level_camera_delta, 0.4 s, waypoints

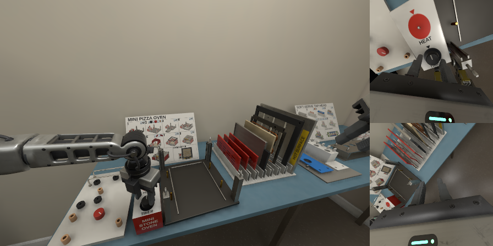R 395 156 247, 2 90 44, 89 19 -41, 30. L -133 392 278, 0 100 1, 93 0 -35, 44. Base. Head 2 23. Camera 1375, 0 40 92, 100 0 0

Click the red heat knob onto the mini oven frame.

R499501500 L440480500500500499507
